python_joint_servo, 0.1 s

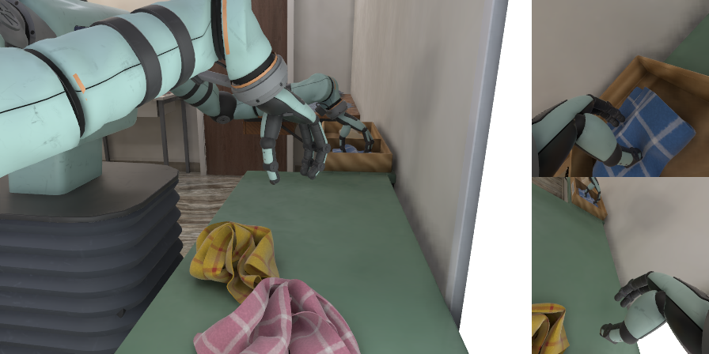R joints 48 66 -28 129 95 -87 48, 444 -175 154, 0 0 -100, 75 66 0, 38, tips 12 14 105, 18 65 105, 3 65 106. L joints 28 52 2 81 73 -79 21, 563 478 29, 0 0 -100, -100 1 0, 45, tips 13 -12 105, 18 -69 106, 4 -71 105. Torso joints 225. Base. Camera 489 -668 297, -15 95 -29, 99 15 -1
right.servo_j([0.836, 1.155, -0.491, 2.243, 1.665, -1.523, 0.841])
right.gripper.move(0.038)
right.move_thumb(0.012, 0.014, 0.105)
right.move_index(0.018, 0.065, 0.105)
right.move_middle(0.003, 0.065, 0.106)
left.servo_j([0.488, 0.909, 0.037, 1.405, 1.283, -1.381, 0.369])
left.gripper.move(0.045)
left.move_thumb(0.013, -0.012, 0.105)
left.move_index(0.018, -0.069, 0.106)
left.move_middle(0.004, -0.071, 0.105)
torso.move(0.225)
base.move(0.000, 0.000, 0.000)

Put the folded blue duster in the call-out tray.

right.servo_j([0.836, 1.156, -0.490, 2.244, 1.665, -1.523, 0.841])
right.move_middle(0.003, 0.065, 0.105)
left.servo_j([0.496, 0.931, 0.041, 1.431, 1.310, -1.419, 0.402])
left.gripper.move(0.050)
left.move_thumb(0.012, -0.007, 0.105)
left.move_index(0.018, -0.072, 0.106)
left.move_middle(0.004, -0.073, 0.105)
